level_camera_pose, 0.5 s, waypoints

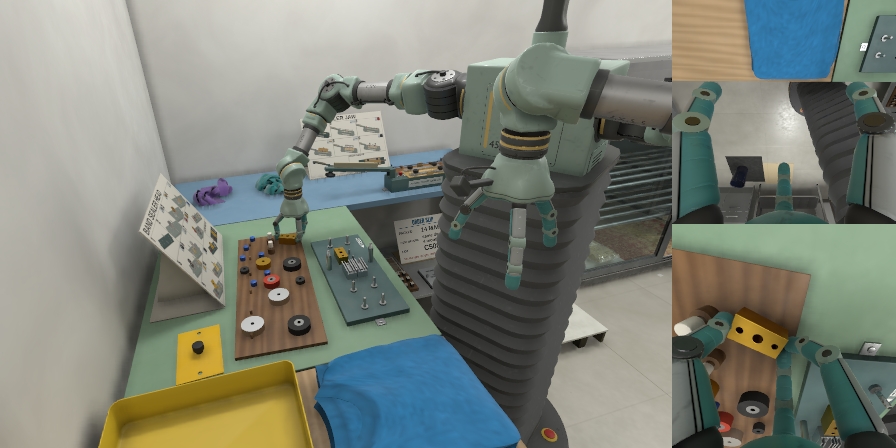R -158 640 1155, -1 100 0, 99 1 -15, 41, tips 0 -69 147, 8 4 147, -7 4 147. L 244 314 509, 0 100 0, -72 0 69, 142, tips 0 82 147, 71 -41 147, -71 -41 147. Base. Camera 674, -2 46 89, 100 4 0
R460660539499600500599501485041t500500500i500500500m500500500 L561579377500600500428500569142t500500500i500500500m500500500 B500500500

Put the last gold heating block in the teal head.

R461660539501600500599499484025t500510500i499499499m501499499
